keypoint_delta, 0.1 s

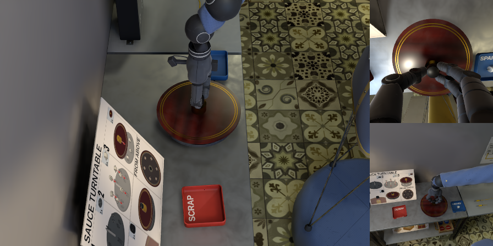R 30 1318 1196, 0 100 0, 16 0 99, 19, tips 0 -20 176, 15 22 178, -15 21 177. Base. Camera 1422, -1 77 64, 100 1 0

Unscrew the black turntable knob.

R500498501514500514488500483t500528486i500475490m500480492 B500500500
